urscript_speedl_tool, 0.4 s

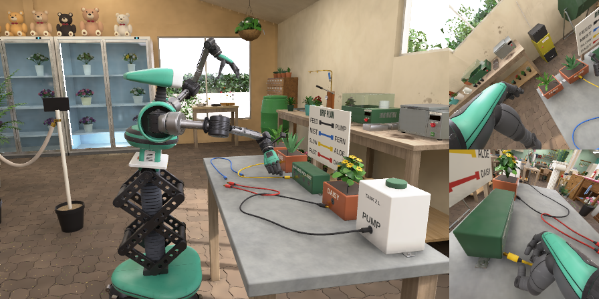R 276 457 1500, 42 91 -8, -15 -2 -99, 13, tips 17 27 107, 17 67 108, 6 43 74, -10 40 66, -22 39 60. L 22 -37 1945, 0 100 0, -99 0 -14, 96, tips 15 12 123, 21 -106 124, 4 -106 125, -13 -107 122, -28 -104 102. Base. Camera 1324, 0 21 98, 100 2 0

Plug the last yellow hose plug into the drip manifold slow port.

speedl(in_tool([-0.013, 0.010, 0.046, 0.00, 0.00, 0.00]), a=5) # right
rq_move(219) # right
set_thumb([0.000, 0.000, 0.000]) # right
set_index([0.000, 0.000, 0.000]) # right
set_middle([0.000, 0.000, 0.000]) # right
set_ring([0.000, 0.000, 0.000]) # right
set_little([0.000, 0.000, 0.000]) # right
speedl(in_tool([0.000, 0.000, 0.000, 0.00, 0.00, 0.00]), a=5) # left
rq_move(0) # left
set_thumb([0.000, 0.000, 0.000]) # left
set_index([0.000, 0.000, 0.000]) # left
set_middle([0.000, 0.000, 0.000]) # left
set_ring([0.000, 0.000, 0.000]) # left
set_little([0.000, 0.000, 0.000]) # left
set_base([0.000, 0.000, 0.000])
